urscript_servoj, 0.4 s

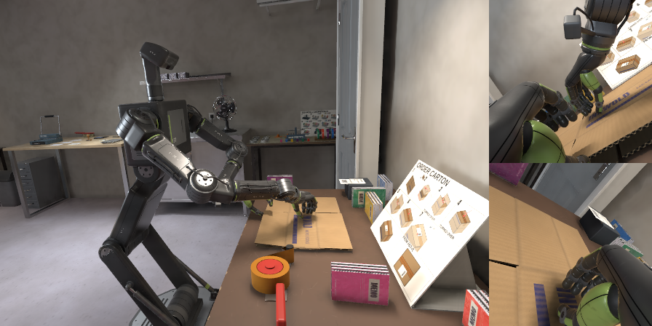R joints 49 14 -57 54 89 -38 -54, 600 0 34, 15 27 -95, 46 83 31, 19, tips 13 31 124, 21 64 125, 4 64 125, -12 65 122, -27 67 109. L joints 52 15 -117 97 -36 -99 116, 448 8 54, 74 -1 -67, -67 0 -74, 44, tips 14 -13 125, 21 -72 125, 4 -72 125, -12 -73 122, -27 -75 109. Torso joints 465. Base. Camera 593 -1136 528, -19 95 -23, 98 18 -7
servoj([0.8538, 0.2526, -0.9964, 0.9403, 1.5557, -0.6584, -0.9396]) # right
rq_move(205) # right
set_thumb([0.013, 0.031, 0.124]) # right
set_index([0.021, 0.064, 0.125]) # right
set_middle([0.004, 0.064, 0.125]) # right
set_ring([-0.012, 0.065, 0.122]) # right
set_little([-0.027, 0.067, 0.109]) # right
servoj([0.9024, 0.2547, -2.0434, 1.7014, -0.6345, -1.7281, 2.0243]) # left
rq_move(137) # left
set_thumb([0.014, -0.013, 0.125]) # left
set_index([0.021, -0.072, 0.125]) # left
set_middle([0.004, -0.072, 0.125]) # left
set_ring([-0.012, -0.073, 0.122]) # left
set_little([-0.027, -0.075, 0.109]) # left
set_torso([0.465])
set_base([0.000, 0.000, 0.0000])

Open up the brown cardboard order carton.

servoj([0.8415, 0.2488, -0.9939, 0.9301, 1.5619, -0.6549, -0.9587]) # right
rq_move(174) # right
set_thumb([0.016, 0.018, 0.127]) # right
set_index([0.021, 0.065, 0.125]) # right
set_middle([0.004, 0.065, 0.126]) # right
servoj([1.0038, 0.3097, -1.9056, 1.7788, -0.3935, -1.5821, 1.9113]) # left
rq_move(177) # left
set_thumb([0.016, -0.029, 0.123]) # left
set_index([0.021, -0.073, 0.125]) # left
set_middle([0.004, -0.073, 0.125]) # left
set_base([0.000, 0.000, -0.0003])
